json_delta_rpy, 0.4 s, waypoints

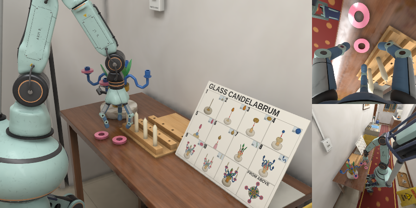R 227 -145 81, 0 1 -100, 96 -29 -1, 76, tips 0 -46 146, 40 23 147, -40 23 146. Base. Camera -538 -1146 669, 65 66 -38, 71 -70 -1

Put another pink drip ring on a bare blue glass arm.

{"arm": {"position": {"x": -5.3, "y": -9.6, "z": -27.7}, "rotation": {"roll": -0.3, "pitch": 0.4, "yaw": -2.0}, "grip": 0.54, "thumb": {"thumb_x": 0.0, "thumb_y": -0.2, "thumb_z": 0.0}, "index": {"index_x": 0.3, "index_y": 0.2, "index_z": 0.0}, "middle": {"middle_x": -0.3, "middle_y": 0.1, "middle_z": 0.0}}, "base": {"forward": -0.2, "left": -0.1, "turn_left": 0.0}}
